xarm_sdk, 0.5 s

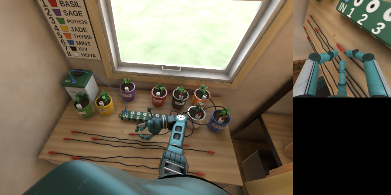R 330 313 44, -45 53 -72, 46 -55 -70, 27, tips 0 -22 152, 19 11 153, -19 11 152. Base. Head 41 52. Camera 87 50 814, 47 41 -78, 66 -75 0
arm.set_servo_cartesian([329.9, 312.6, 43.5, -135.9, 0.2, 40.5])
arm.set_gripper_position(156)
arm.move_thumb(0.0, -22.0, 152.5)
arm.move_index(19.1, 11.0, 152.5)
arm.move_middle(-18.6, 10.7, 152.2)
base.move(0.0, 0.0, 0.0)
head.move(41.3, 51.6)

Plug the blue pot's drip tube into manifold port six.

arm.set_servo_cartesian([320.0, 325.6, 36.2, -136.0, 0.2, 39.4])
arm.set_gripper_position(158)
arm.move_thumb(0.0, -21.7, 152.4)
arm.move_index(18.8, 10.6, 152.4)
arm.move_middle(-19.0, 10.7, 152.4)
